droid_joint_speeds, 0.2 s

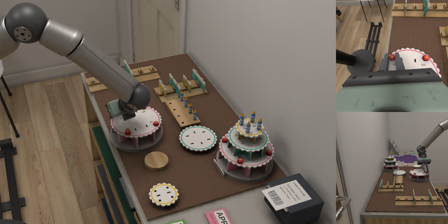R joints 30 49 10 90 31 70 41, 544 -65 97, -12 69 -71, 99 16 -1, 18. Torso joints 531. Base. Camera 268 -1200 1004, 30 73 -62, 93 -37 1

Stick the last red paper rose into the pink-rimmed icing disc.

[0.00, 0.05, 0.00, 0.00, 0.00, -0.04, -0.03, 0.85, 0.000, 0.000, 0.000, 0.00]
